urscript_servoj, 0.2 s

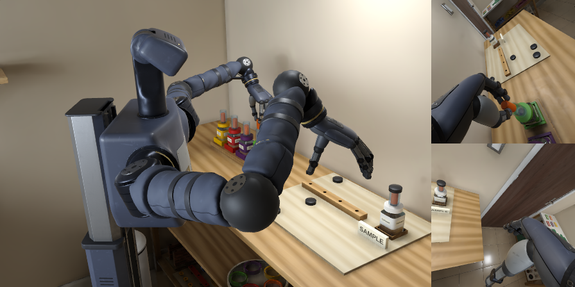R joints 110 45 -76 116 -100 97 -111, 486 -149 389, 0 0 -100, 100 0 0, 96, tips 15 -12 123, 21 106 124, 4 106 125, -13 107 122, -28 104 102. L joints 113 103 -100 67 117 -95 -80, 310 661 218, 0 0 -100, -66 75 0, 14, tips 15 -31 124, 24 -59 125, 6 -60 125, -10 -42 58, -22 -41 53. Torso joints 669. Base. Camera 323 -1098 857, -10 92 -39, 99 9 -5
servoj([1.9200, 0.7849, -1.3215, 2.0284, -1.7422, 1.6947, -1.9344]) # right
rq_move(0) # right
set_thumb([0.015, -0.012, 0.123]) # right
set_index([0.021, 0.106, 0.124]) # right
set_middle([0.004, 0.106, 0.125]) # right
set_ring([-0.013, 0.107, 0.122]) # right
set_little([-0.028, 0.104, 0.102]) # right
servoj([1.9791, 1.8010, -1.7428, 1.1657, 2.0420, -1.6637, -1.4031]) # left
rq_move(219) # left
set_thumb([0.015, -0.031, 0.124]) # left
set_index([0.024, -0.059, 0.125]) # left
set_middle([0.006, -0.060, 0.125]) # left
set_ring([-0.010, -0.042, 0.058]) # left
set_little([-0.022, -0.041, 0.053]) # left
set_torso([0.669])
set_base([0.000, 0.000, 0.0000])

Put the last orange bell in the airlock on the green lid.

servoj([1.9741, 1.8040, -1.7557, 1.1673, 2.0496, -1.6490, -1.4126]) # left
rq_move(254) # left
set_thumb([0.015, -0.037, 0.122]) # left
set_index([0.023, -0.057, 0.124]) # left
set_middle([0.006, -0.057, 0.124]) # left
set_ring([-0.011, -0.042, 0.058]) # left
set_little([-0.021, -0.041, 0.053]) # left
set_base([0.000, 0.000, -0.0002])
